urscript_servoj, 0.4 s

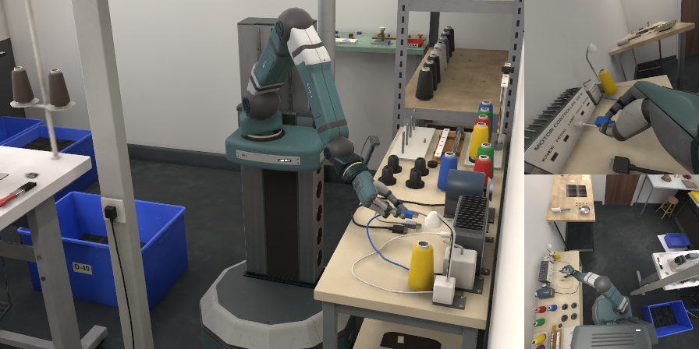R joints -49 32 117 -33 75, 451 507 859, -1 87 -49, 100 -3 -7, 5, tips 15 31 124, 16 58 126, 7 45 63. Torso joints 490. Base. Camera 1895 748 1612, -84 -35 -41, -36 93 -4
servoj([-0.8570, 0.5605, 2.0407, -0.5845, 1.3054])
rq_move(241)
set_thumb([0.015, 0.031, 0.124])
set_index([0.016, 0.058, 0.126])
set_middle([0.007, 0.045, 0.063])
set_torso([0.490])
set_base([0.000, 0.000, 0.0000])

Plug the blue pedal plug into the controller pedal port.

servoj([-0.8537, 0.5637, 2.0372, -0.5831, 1.3051])
rq_move(255)
set_thumb([0.016, 0.042, 0.121])
set_index([0.018, 0.046, 0.122])
set_base([-0.085, 0.000, 0.0003])
